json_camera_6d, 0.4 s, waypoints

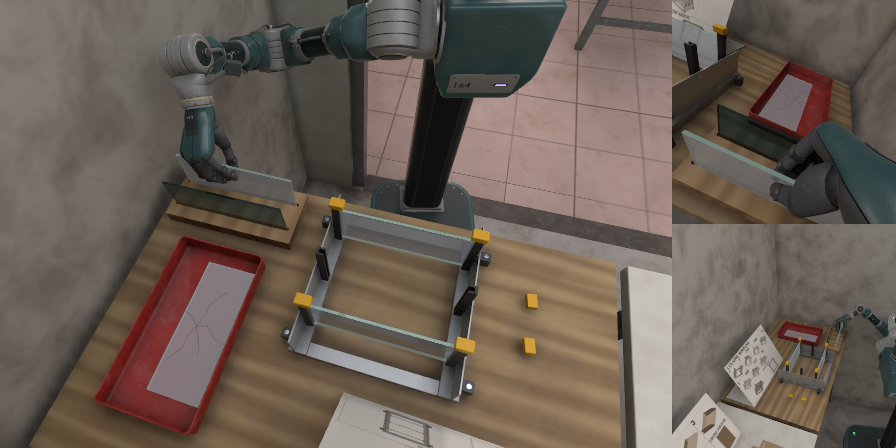R -208 -103 798, 38 54 75, -28 84 -47, 0, tips 15 38 124, 20 53 126, 4 53 125, -12 53 122, -28 52 109. Camera 731, -6 -49 -87
{"arm": {"position": [-0.208, -0.103, 0.798], "rotation": [0.883, 0.034, -0.468, -0.280, 0.838, -0.468], "gripper": 0.000, "thumb": [0.015, 0.038, 0.124], "index": [0.020, 0.053, 0.126], "middle": [0.004, 0.053, 0.125], "ring": [-0.012, 0.053, 0.122], "little": [-0.028, 0.052, 0.109]}}

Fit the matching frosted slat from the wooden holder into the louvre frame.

{"arm": {"position": [-0.210, -0.136, 0.737], "rotation": [0.883, 0.038, -0.468, -0.284, 0.838, -0.467], "gripper": 0.000, "thumb": [0.017, 0.054, 0.118], "index": [0.020, 0.045, 0.123], "middle": [0.004, 0.051, 0.124], "ring": [-0.012, 0.051, 0.121], "little": [-0.027, 0.050, 0.109]}}
